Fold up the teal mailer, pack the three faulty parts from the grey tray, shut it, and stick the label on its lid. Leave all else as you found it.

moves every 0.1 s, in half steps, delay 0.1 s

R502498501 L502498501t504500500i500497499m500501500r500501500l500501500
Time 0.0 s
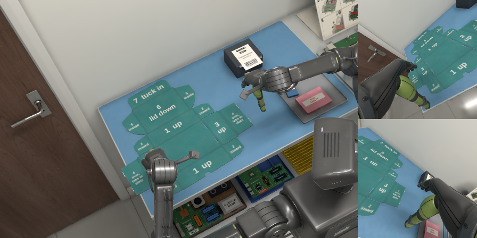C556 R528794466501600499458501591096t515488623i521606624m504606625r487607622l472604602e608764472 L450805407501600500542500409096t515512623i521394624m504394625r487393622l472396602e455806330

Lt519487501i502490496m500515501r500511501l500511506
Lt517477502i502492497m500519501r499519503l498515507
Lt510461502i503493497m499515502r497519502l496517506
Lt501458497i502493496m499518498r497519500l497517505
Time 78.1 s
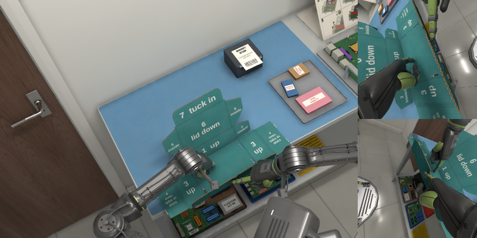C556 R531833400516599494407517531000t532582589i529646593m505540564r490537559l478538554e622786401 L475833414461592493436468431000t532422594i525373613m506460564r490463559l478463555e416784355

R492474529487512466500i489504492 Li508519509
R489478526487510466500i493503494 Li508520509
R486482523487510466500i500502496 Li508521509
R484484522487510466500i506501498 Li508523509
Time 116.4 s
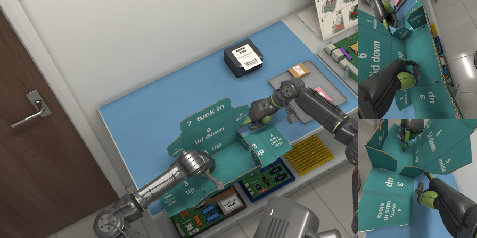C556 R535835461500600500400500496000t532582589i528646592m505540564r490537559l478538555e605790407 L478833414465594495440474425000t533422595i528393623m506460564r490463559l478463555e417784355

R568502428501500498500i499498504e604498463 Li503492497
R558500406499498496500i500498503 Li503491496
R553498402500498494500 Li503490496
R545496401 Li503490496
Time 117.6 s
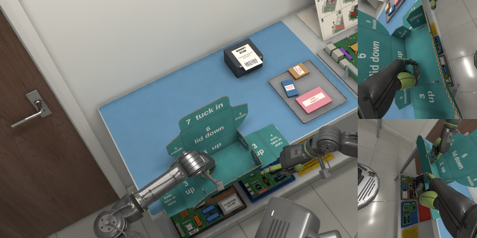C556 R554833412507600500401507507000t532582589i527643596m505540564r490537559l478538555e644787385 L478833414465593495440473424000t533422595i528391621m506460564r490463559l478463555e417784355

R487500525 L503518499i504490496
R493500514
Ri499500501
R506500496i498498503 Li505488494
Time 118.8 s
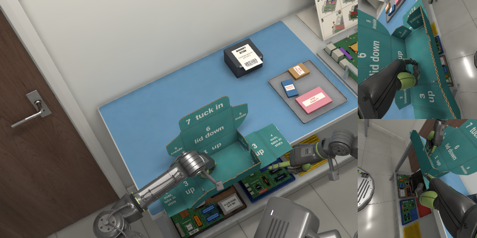C556 R563837414499600501402499521000t532582589i526643597m505540564r490537559l478538555e653788374 L478833414465593495440473424000t533422595i529388620m506460564r490463559l478463555e416784355

R560522517504522514500
R537512511501514509500 Li504493497
R511504504
Li504494497
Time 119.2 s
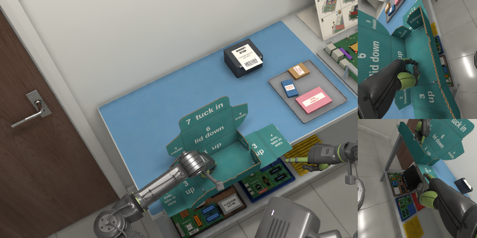C556 R575841417490599504407489536000t532582589i526643597m505540564r490537559l478538555e660786362 L478833414465593495441473424000t533422595i529388620m506460564r490463559l478463555e417784355

Li504494497
R499500502 Li504495497
Li504495498
R499500504 Li503496498
R498502506
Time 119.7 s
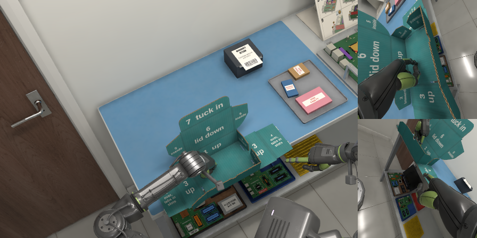C556 R575841417490599504407489536000t532582589i526643597m505540564r490537559l478538555e660786362 L478833414465593495440473424000t533422595i529388621m506460564r490463559l478463555e417784355

hold
Li504497499
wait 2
R518512509495510509500
R533528514489520519500
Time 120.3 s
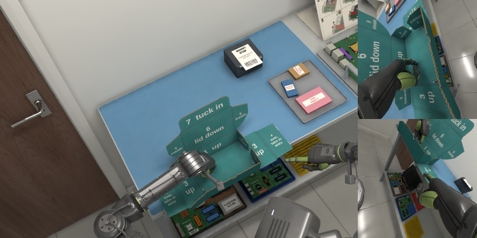C556 R575841417490599504407489536000t532582589i526643597m505540564r490537559l478538555e660786362 L478833414465593495440473424000t533422595i529389621m506460564r490463559l478463555e417784355

R527548507489522526500 Li503496498
R511564498493520527500
R489572494497522527500
R475568500500522525500 Li503497498
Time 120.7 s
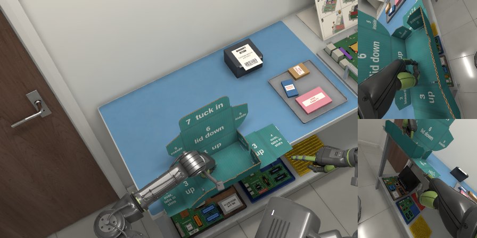C556 R579851418473596499417477550000t532582589i526643597m505540564r490537559l478538555e662787357 L478833414465593495440473424000t533422595i529389621m506460564r490463559l478463555e417784355

R472542513499514515500
R475516529501506504500 L499518497i503498499
R474502538501500503500e484512533 Li503499499
R477494536
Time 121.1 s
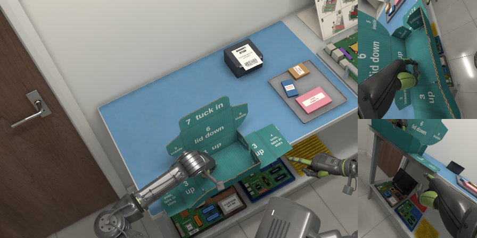C556 R573861421462592503426468559000t532582589i526643597m505540564r490537559l478538555e660792361 L478833414465593495440473424000t533422595i529389621m506460564r490463559l478463555e417784355

R486470527503494499500
R498448516503490497500 Li503499500
R503440516504480495500 Li503499500
R500444519504470495500i500501498
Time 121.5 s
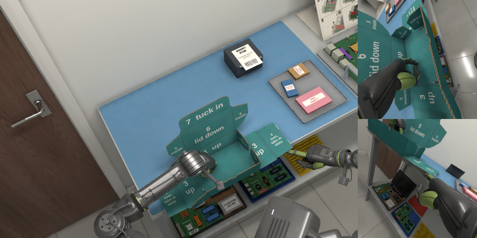C556 R571855427462592502424467556000t532582589i527643597m505540564r490537559l478538555e658792365 L478833414465594495440473424000t533422595i529389620m506460564r490463559l478463555e417784356

R496450524504466495500i501503495
R494454523506466496500i501504493 Li503500500
R490456522506466496500 Li503500501
R484458522506466496500i501502498
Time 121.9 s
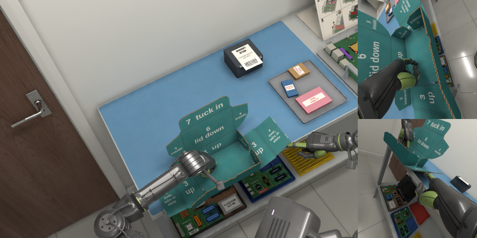C556 R570844431466594497411469534000t532582589i527645595m505540564r490537559l478538555e655792370 L478833414465594495440473424000t533422595i529390621m506460564r490463559l478463555e417784356

R475460523507466498500i500499503
R467462522506466500500i500495507 Li503498499
R460466522506464500500i499495507e454496554 Li503500500
R457468521507464498500i499496505 Li503500499
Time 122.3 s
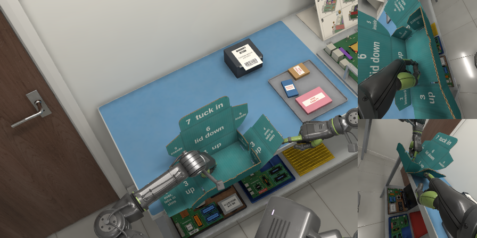C556 R566835436468595493405469508000t532582589i527643597m505540564r490537559l478538555e647793380 L478833414465594495440474424000t533422595i529390622m506460564r490463559l478463555e417784355

R452472517509466499500i500500501 Li503499499
R446478515508466501500i500504495
R441480511506466500500i501505493
R444480510506468500500
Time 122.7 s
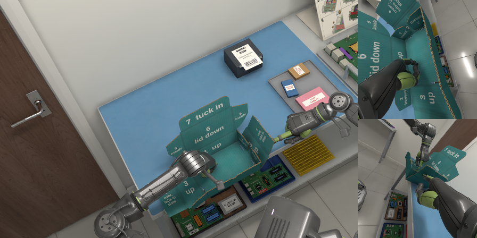C556 R556829440470595490407469480000t532582589i526639602m505540564r490537559l478538555e635793392 L478833414465594495440474424000t533422595i529390621m506460564r490463559l478463555e417784355

R464488506504480501500i500505493
Ri500505493
Ri500505493
Ri500505493
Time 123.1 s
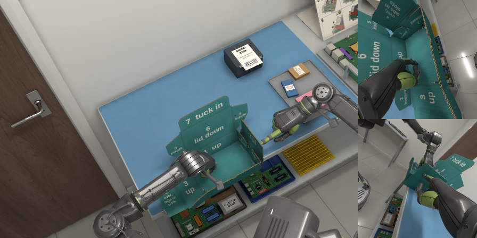C556 R548827441471595488412469465000t532582589i527641600m505540564r490537559l478538555e625792399 L478833414465594495440474424000t533422595i529390621m506460564r490463559l478463555e417784355

Ri500505493
Ri500505493
Ri501505493 Li502499500
R499498497i502505493
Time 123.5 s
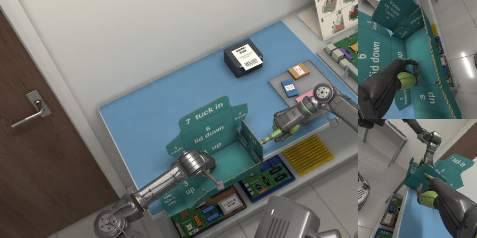C556 R548827441471595489412469466000t532582589i526644597m505540564r490537559l478538555e625792399 L478833414465594495440474424000t533422595i529390621m506460564r490463559l478463555e417784355

Ri502505493
Ri502505493
Ri502504493
Ri501503494 Li502499499
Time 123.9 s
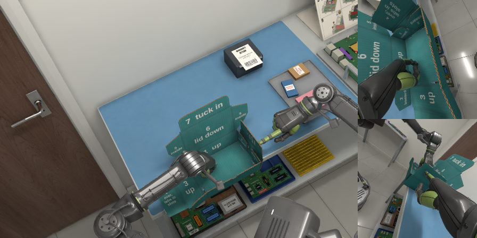C556 R548827441471595489411469466000t532582589i528649589m505540564r490537559l478538555e625792399 L478833414465594495440474424000t533422595i529390622m506460564r490463559l478463555e417784355

Rt500499501i500501497
Rt499487516i499493510m500498512
Rt494457534i497476525m500510541r500500502
Rt489428534i496467529m500541557r500502505l501500502
Rt486426518i497469521m501565545r500501504l501501504
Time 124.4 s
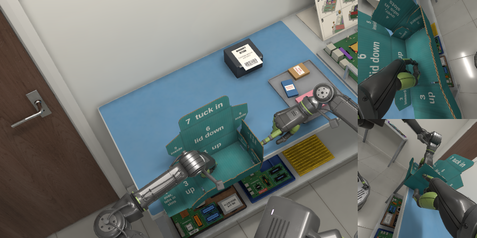C556 R548827441471595488412468466006t531568607i527640601m505538580r490537559l478538555e625792399 L478833414465594495440474424000t533422595i529390621m506460564r490463559l478463555e417784355

Rt488445501i498482510m501556520r500501503
Rt493471495i499488505r500500502 Li502500500
Rt497488497i499492503m500510499
Ri500496502m500505499r500501501l500500501
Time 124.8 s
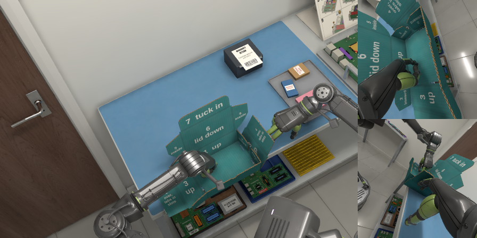C556 R548827441471595489411469466096t516492624i524609623m506603626r490539564l479539558e625792399 L478833414465594495440474424000t533422595i529390621m506460564r490463559l478463555e417784355

R500498500i500501500r500501501 Li501500501
Rr500501501
Rr500501501
R497494501500498500500t500513501i500492501m500492500 Li502499500
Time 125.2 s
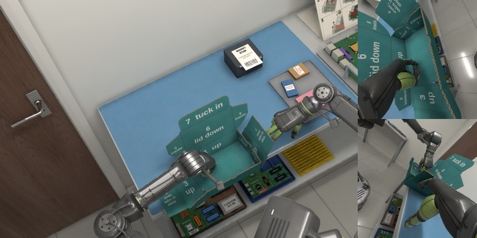C556 R548827441471595489411469466096t515488623i524606624m506607625r490540565l478539559e625792399 L478833414465594495440474424000t533422595i529390622m506460564r490463559l478463555e417784355

R494482504499490504500t500517501i500488501m500488500 Li502498499
R490470505497486508500t500515501i500487501m500488500
R482464498496492511500t500513500i500489500m500488500 Li502499499
R474462489494498511500t500514500i500488500m500488500 Li502498499
